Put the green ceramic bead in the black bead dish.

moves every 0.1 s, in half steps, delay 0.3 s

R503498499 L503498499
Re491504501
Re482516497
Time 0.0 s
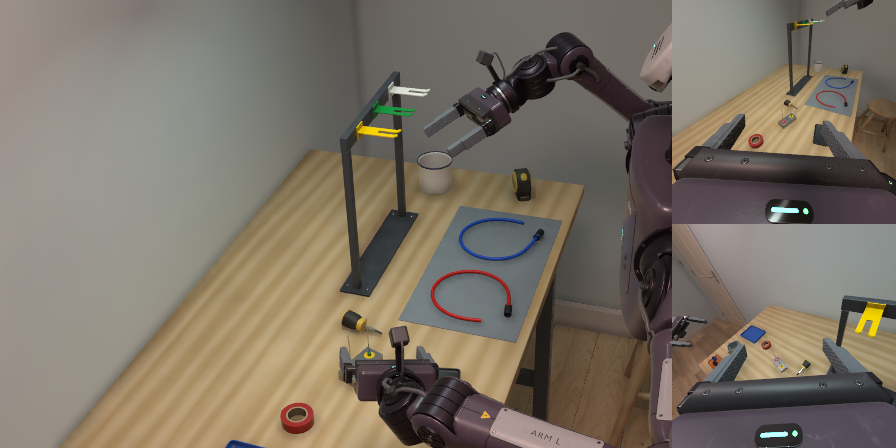C532 R527717649414539467470514594110e642737684 L496748538483531594598516512110e579719438

Re475524493
Re472524495
Re470524494
R499500497500500500460e467520495
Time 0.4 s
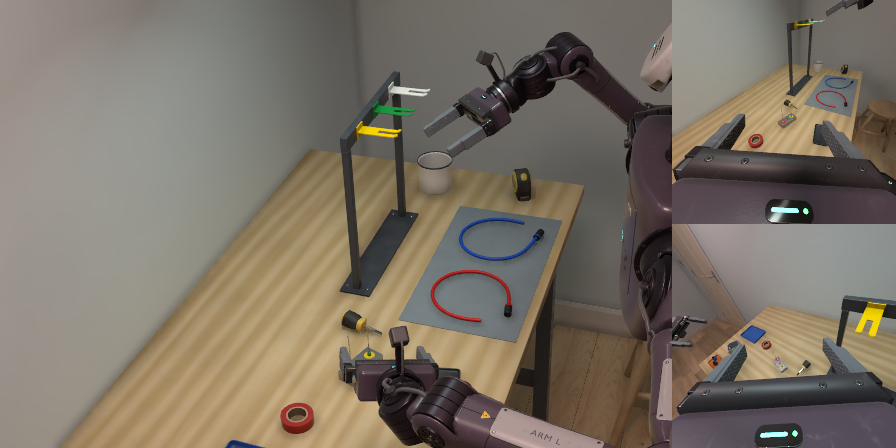C532 R527717649414539467470514594110e638741683 L496748538483531594598516512110e579719438

R490502487502502496460e467500506
R479510474503504493460e474470519
R465526455505504487460
R459542448505506483460
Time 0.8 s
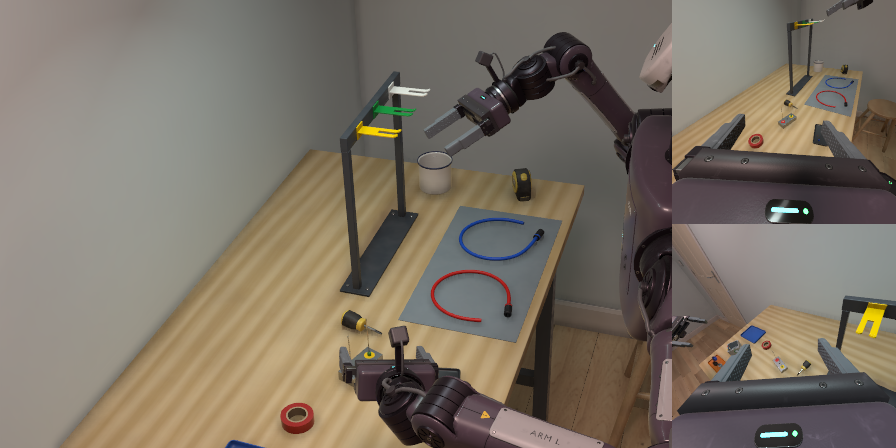C532 R526718648415541468471514595081e631744683 L496748538483531594598516512110e579719438

R468544458504508484467
R478538469503506488500e489420526
R484536476502504490500e477448514
R483540478502504490500e452494501
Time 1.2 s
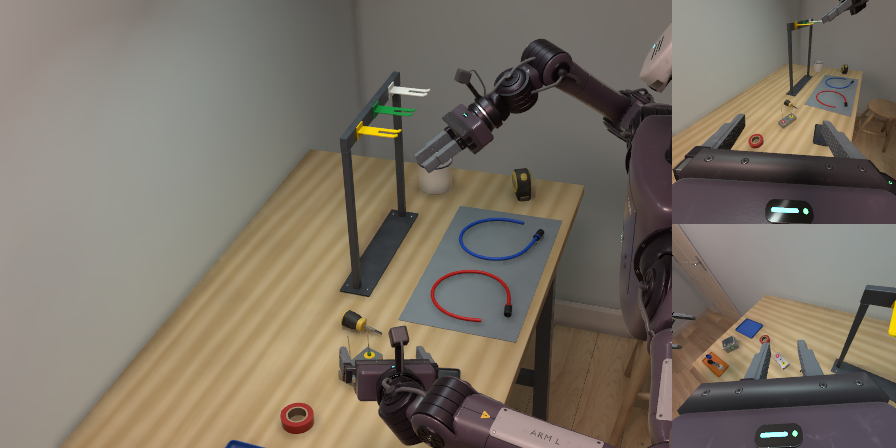C532 R517726638418551473477513596024e628727691 L496748538483531594598516512110e579719438

R478556471504506486500e420536490
R472576460506508481500e395554477
R470586457509508480500e399536472
R474588459509508480500e414522472
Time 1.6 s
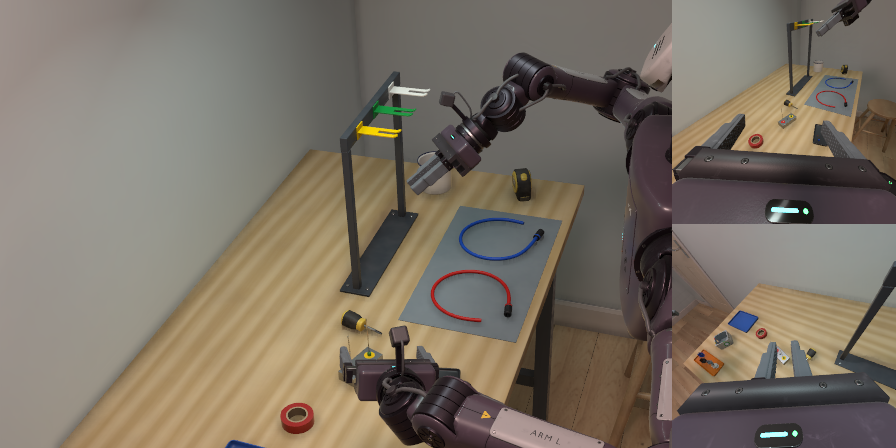C532 R513734633422558477481513597020e623721692 L497748538483531594598516512110e579719438

R478588465507508479500e422528464
R479590467507508479500
R480592470507508479500
R479592472507508479500
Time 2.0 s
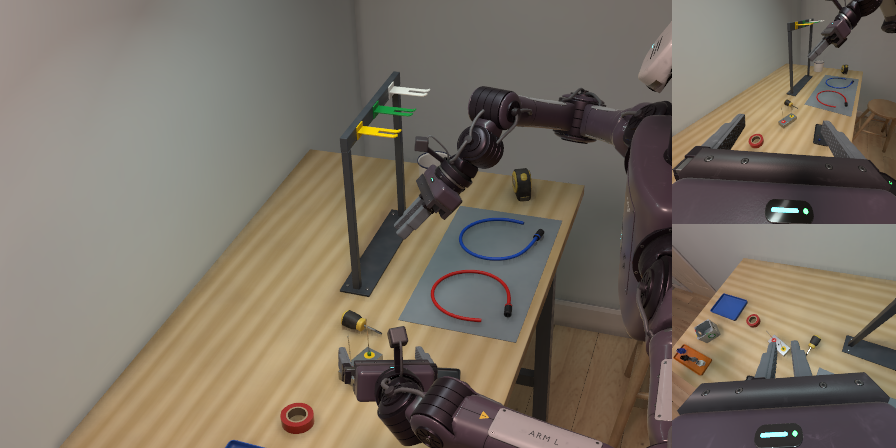C532 R505756623432572486490509599020e598731685 L496748538483531594598516512110e579719438

R479592474507510479500e441508460
R480592476507510479500e442486469
R480590481506508481500e443476469
R480586485505508483500e450486465
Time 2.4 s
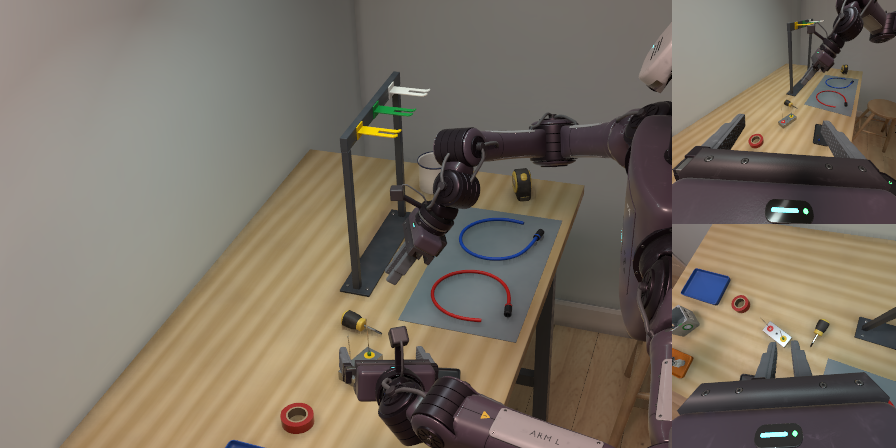C532 R501774617443582493496506600020e588737678 L496748538483531594598516512110e579719438

R479572493505506487500e465504465
R482556497503504493500e479512472
R489540500
R493524501
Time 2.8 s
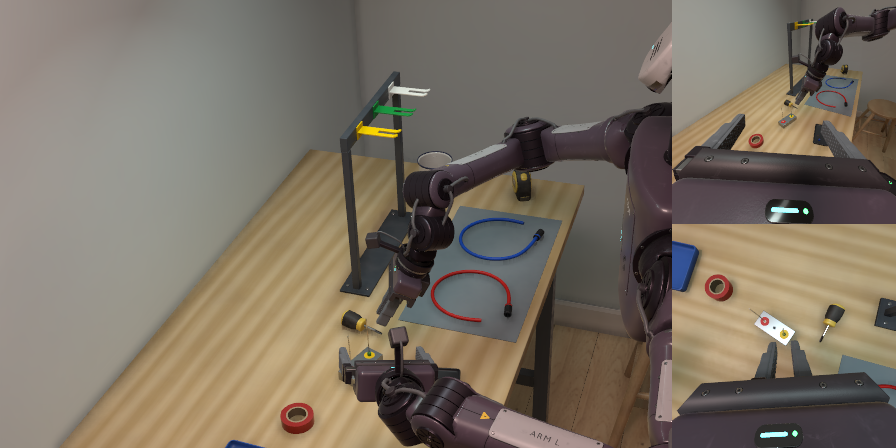C532 R494796613456590502504500600020e574734669 L496748538483531594598516512110e579719438

hold
R501500503
hold
hold
